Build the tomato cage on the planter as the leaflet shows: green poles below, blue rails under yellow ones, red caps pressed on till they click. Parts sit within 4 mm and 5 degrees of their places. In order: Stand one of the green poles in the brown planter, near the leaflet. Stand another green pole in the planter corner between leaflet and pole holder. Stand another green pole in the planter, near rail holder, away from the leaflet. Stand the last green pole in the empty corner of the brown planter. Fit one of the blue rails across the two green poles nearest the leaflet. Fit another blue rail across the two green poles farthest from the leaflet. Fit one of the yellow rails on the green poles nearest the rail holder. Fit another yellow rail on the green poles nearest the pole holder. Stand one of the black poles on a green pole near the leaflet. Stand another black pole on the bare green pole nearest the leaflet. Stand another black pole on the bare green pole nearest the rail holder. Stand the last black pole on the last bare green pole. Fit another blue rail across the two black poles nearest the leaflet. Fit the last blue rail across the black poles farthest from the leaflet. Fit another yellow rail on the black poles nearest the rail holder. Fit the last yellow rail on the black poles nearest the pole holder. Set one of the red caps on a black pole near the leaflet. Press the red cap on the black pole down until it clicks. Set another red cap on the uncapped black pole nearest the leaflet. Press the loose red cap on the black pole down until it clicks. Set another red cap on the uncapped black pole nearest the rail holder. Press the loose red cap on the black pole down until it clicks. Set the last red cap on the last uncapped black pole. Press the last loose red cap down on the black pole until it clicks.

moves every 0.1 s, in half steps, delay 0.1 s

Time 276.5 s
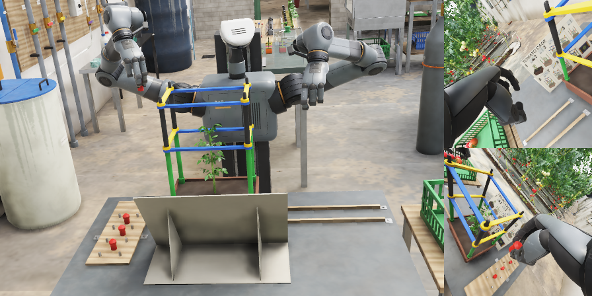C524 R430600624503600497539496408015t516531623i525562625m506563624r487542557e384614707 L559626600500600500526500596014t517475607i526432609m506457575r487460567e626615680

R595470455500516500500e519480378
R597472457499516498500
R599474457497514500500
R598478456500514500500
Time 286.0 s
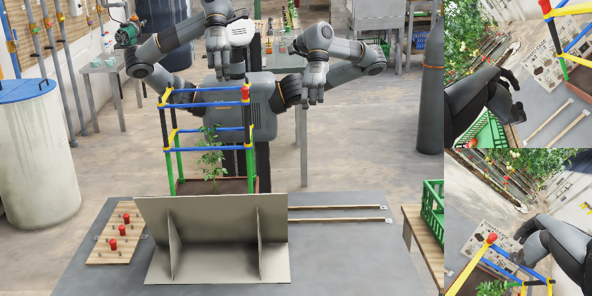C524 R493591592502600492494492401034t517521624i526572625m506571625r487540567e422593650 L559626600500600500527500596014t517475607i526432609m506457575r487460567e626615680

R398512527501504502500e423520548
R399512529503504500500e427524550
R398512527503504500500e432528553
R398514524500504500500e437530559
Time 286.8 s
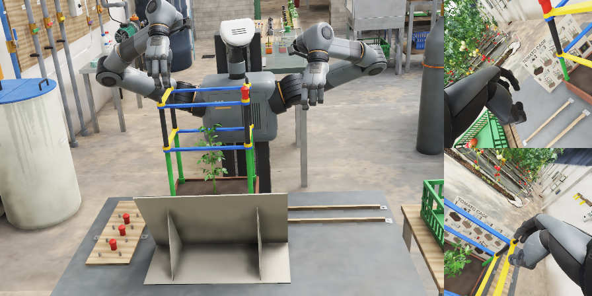C524 R448597603501600492488492401038t517520624i526574625m506574624r487540567e391605675 L559626599500600500527500596014t517475607i526432609m506457575r487460567e626615680

R399520519500504500500
R399522516501504502500
R399528513501504502500
R404536509500504500500
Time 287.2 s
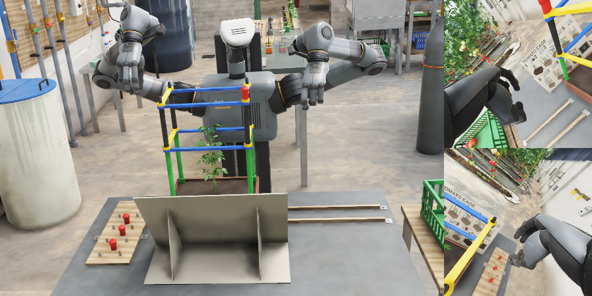C524 R426601607500600493485493401038t517520624i526574625m506574624r487540567e385611691 L559626599500600500527500596014t517475607i526432609m506457575r487460567e626615680

R417556506500504500500
R433576506500504500500
R451592504500504500500
R467598504500504500500e507518562
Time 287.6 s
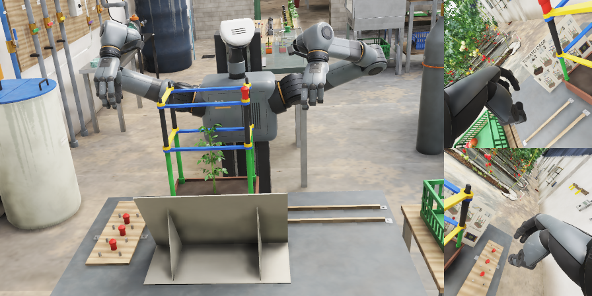C524 R407613609500600493482493402038t517520624i526574625m506574624r487540567e383616708 L559626599500600500527500596014t517475607i526432609m506457575r487460567e626615680

R478602502501504502500e509514552
R486604501500506500500e511508545
R491608502
R497604503500504500500
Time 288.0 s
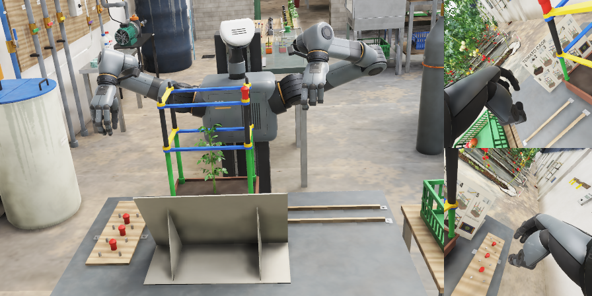C524 R401636609500600493479494403038t517520624i526574625m506574624r487540567e386619720 L559626599500600500527500596014t517475607i526432609m506457575r487460567e626615680

R498606501500504500500
R500600500500504500500
R501570502
R501538502500502500500
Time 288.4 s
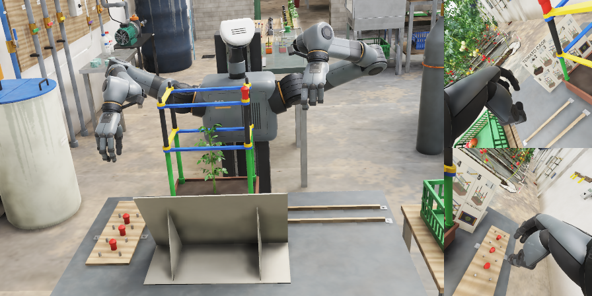C524 R401658609499600494476494403038t517520624i526574625m506574624r487540567e388618726 L559626599500600500527500596014t517475607i526432609m506457575r487460567e626615680

R501524502
R500524500
R497522500498502501500e507488502
R494522499e521458501
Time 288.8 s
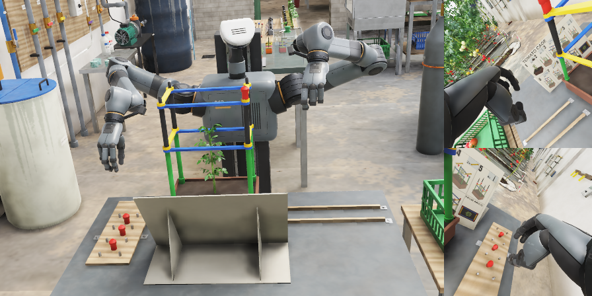C524 R401666609499600494475494403038t517520624i526574625m506574624r487540567e388617726 L559626600500600500527500596014t517475607i526432609m506457575r487460567e626615680

R497522500500502500500e532436495
R500522500500502500500e538430489
R501524502e541432484
R498534501500502500500e550426472
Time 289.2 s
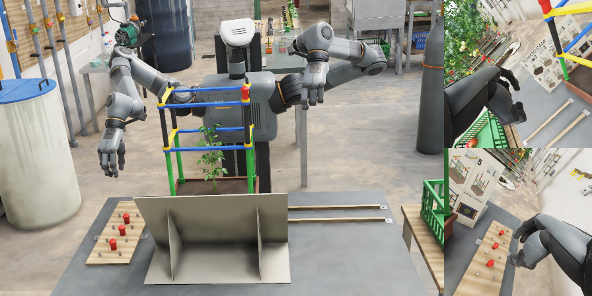C524 R401670609499600493474493404038t517520624i526574625m506574624r487540567e394606725 L559626599500600500527500596014t517475607i526432609m506457575r487460567e626615680

R498544501e548434461
R501550502e525464461
R501552502500502500500e493500472
R498566501
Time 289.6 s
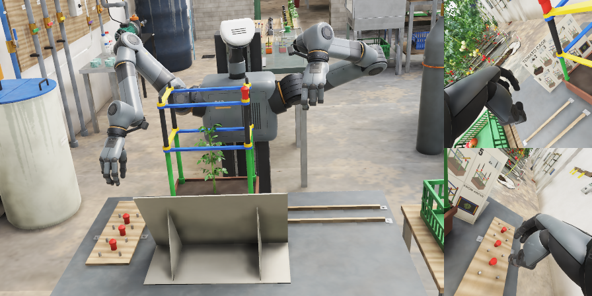C524 R401679609499600494474494404038t517520624i526574625m506574624r487540567e403593718 L559626599500600500527500596014t517475607i526432609m506457575r487460567e626615680

R498586501500504500500
R500594500
R500586500500502500500
R500568500
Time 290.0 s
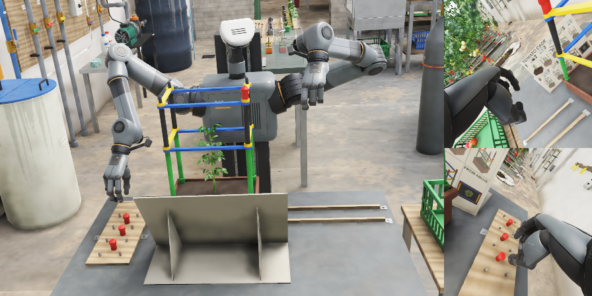C524 R401696609499600494471494404038t517520624i526574625m506574624r487540567e391604712 L559626600500600500527500596014t517475607i526432609m506457575r487460567e626615680

R500552500498502501500
R500532500
R500514500
hold
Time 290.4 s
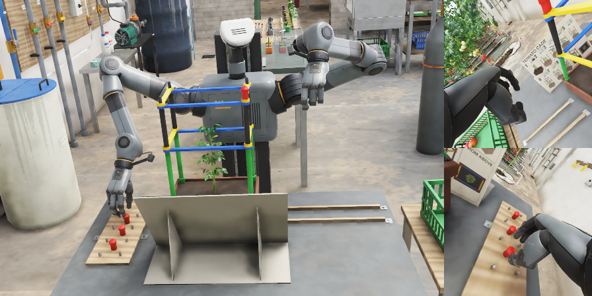C524 R401708609498600494470493405038t517520624i526574625m506574624r487540567e385613708 L559626599500600500527500596014t517475607i526432609m506457575r487460567e626615680

hold
hold
R500502500t500501500i500499500
R501520502t500506500i499494500m500495500
R500538503
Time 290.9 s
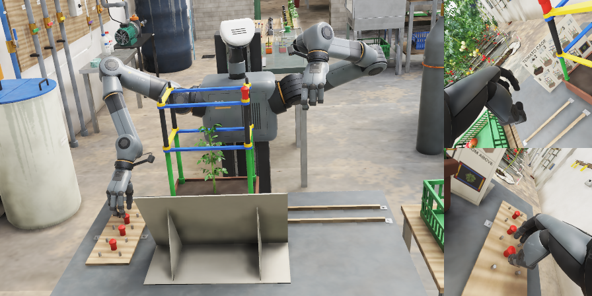C524 R401709609498600494470493405038t517520624i526574625m506574624r487540567e385613708 L559626599500600500527500596014t517475607i526432609m506457575r487460567e626615680

R498534501t500505500i499494500
R499518498t500504500i499494500m500495500
R502506499t500504500i499494500
Rt500504500i499494500m500495500
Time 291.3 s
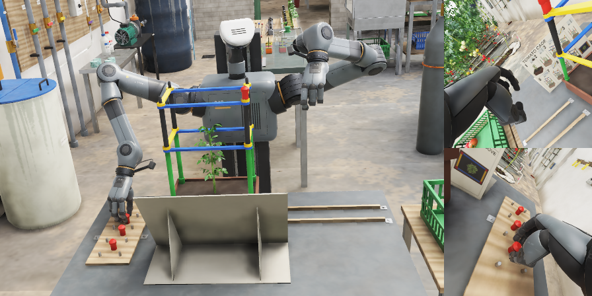C524 R401715609499600494470494405025t517526624i525567625m506569624r487540567e383618706 L559626599500600500527500596014t517475607i526432609m506457575r487460567e626615680

Rt500504500i499494500m500495500
Rt500499500i500499499m500495500
Rm500495500
Rt501507498i500494498m500499499
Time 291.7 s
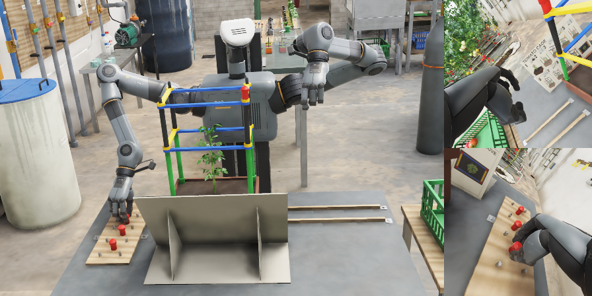C524 R401715609498600494470493405019t516527624i525562625m506563625r487540567e383618706 L559626599500600500527500596014t517475607i526432609m506457575r487460567e626615680

Rt502518496i499490498m500496498r500500497
Rt502522493i499488497m500494496
R500494500t502520494m500493497r500500497
R498490501i499488496r500500497
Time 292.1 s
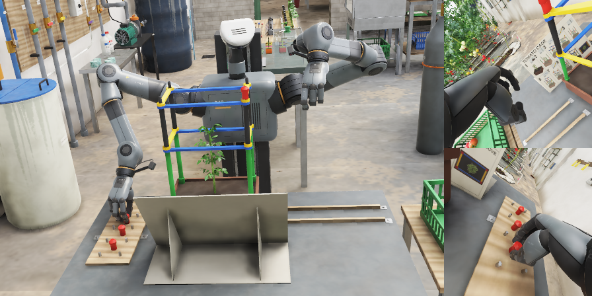C524 R401715609498600494470493405016t516529623i525561625m506562624r487540565e383618706 L559626599500600500527500596014t517475607i526432609m506457575r487460567e626615680

R500484500m500492497r500500497
R500480500r500500497
R501486502
Rr500500497
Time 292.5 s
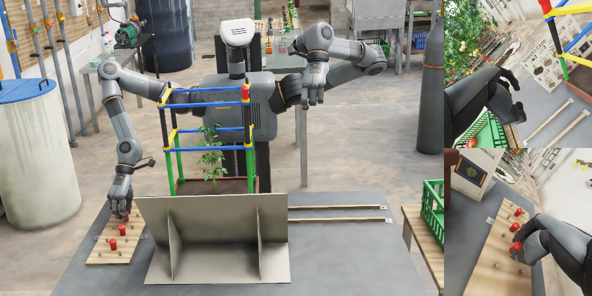C524 R401712609499600494470493405015t516530623i525561625m506562624r487540561e384616707 L559626599500600500527500596014t517475607i526432609m506457575r487460567e626615680

hold
hold
R499482498500498500500i499487496r500501498
R502460499500496500500
